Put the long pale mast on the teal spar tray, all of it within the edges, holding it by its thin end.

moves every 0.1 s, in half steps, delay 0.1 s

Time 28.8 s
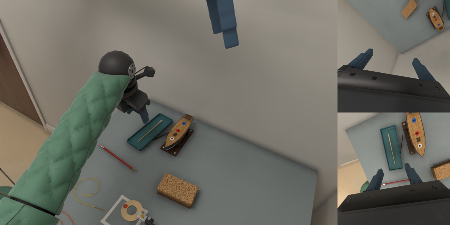C543 R482632388517596523580500440059e423603262 L528546350533591476503525597110e422520453

done
